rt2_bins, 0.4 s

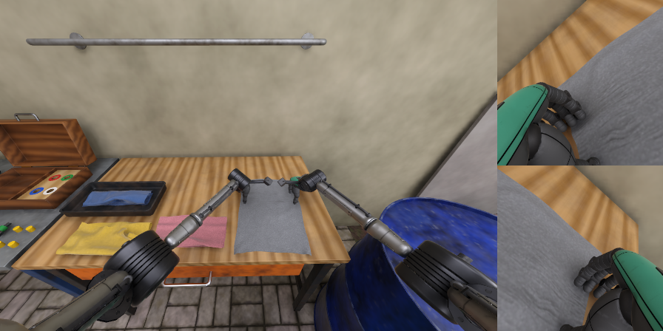R 630 -205 815, 1 0 -100, 100 1 1, 50, tips 14 12 124, 21 76 126, 4 77 125, -13 76 122, -27 81 110. L 632 16 815, 0 0 -100, -100 -1 0, 49, tips 15 -14 124, 21 -78 126, 4 -77 125, -13 -77 122, -27 -77 109. Base. Head 0 34. Camera 111 0 1389, 79 0 -61, 0 -100 0

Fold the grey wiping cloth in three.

0 128 128 128 128 128 128 159 128 130 128 128 123 128 128 123 128 128 123 128 128 125 128 128 129 127 128 128 128 160 127 125 128 128 133 128 128 132 128 128 134 128 128 133 128 128 128 128 128 128
